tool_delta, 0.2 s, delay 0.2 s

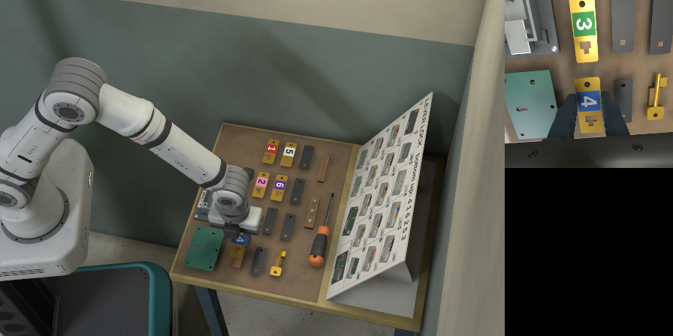R -151 1490 805, 0 100 0, 97 0 -26, 27. Base. Camera 1544, -7 83 55, 100 8 0

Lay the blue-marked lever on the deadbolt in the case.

R585458496500500500497 B500500500
